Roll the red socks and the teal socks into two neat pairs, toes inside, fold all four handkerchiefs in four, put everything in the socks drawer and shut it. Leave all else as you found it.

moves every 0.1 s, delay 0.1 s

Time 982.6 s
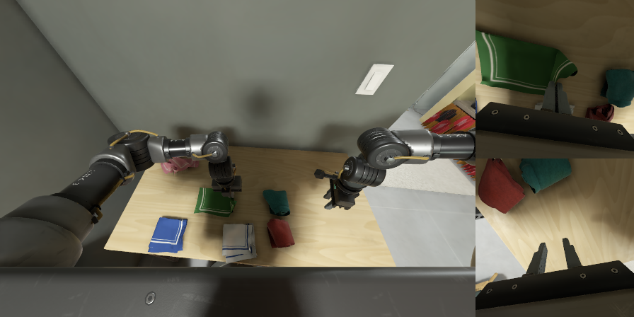C552 R584646309500600500526500597032e637551296 L488662325517599500598483494002e413585322 E500552

L462508501499500486500
L465518501499500487500
L466525501499500487500
L468528501499500487500
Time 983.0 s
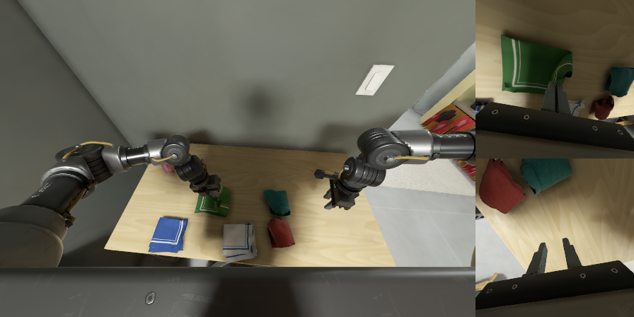C552 R584646309500600500526500597032e637551296 L473666325535594498593465495002e388592308 E500552

L470526501500499489500
L475520501500499494500
L480514500500500498500
L489507500
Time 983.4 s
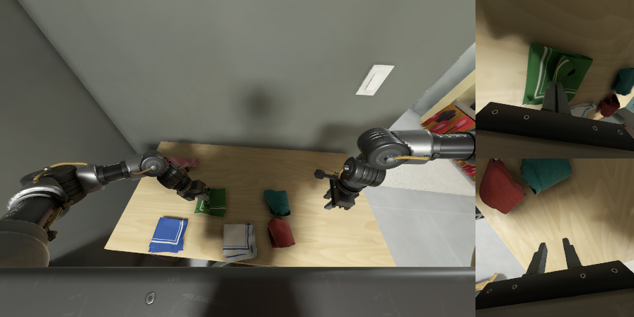C552 R584646309500600500526500597032e638551296 L461676326547588497588453496002e378596298 E500552

hold
hold
hold
hold
hold
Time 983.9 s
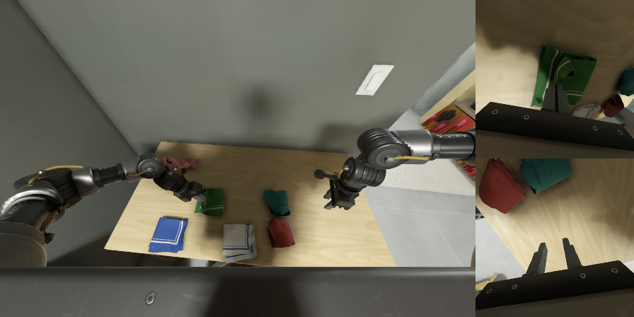C552 R584646309500600500526500597032e637551296 L459677325547588497588453495002e377596297 E500552

L497501500500500501500
L494502500500500504510
L494501500501500505506
L498500500501500506510
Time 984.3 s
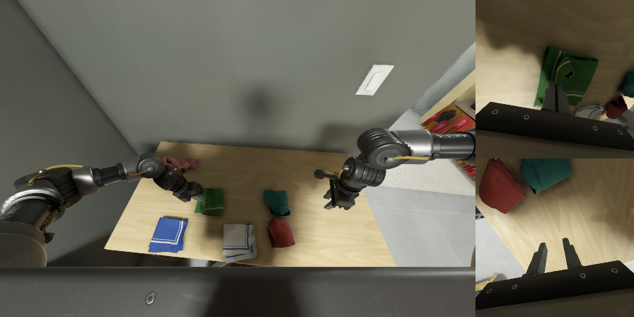C552 R584646309500600500526500597032e637551296 L457678326543590498590457495004e377595298 E500552

L499500499500500506500
L499500499500500507506
L498500500500500509500e512494514
L498500500501500512503
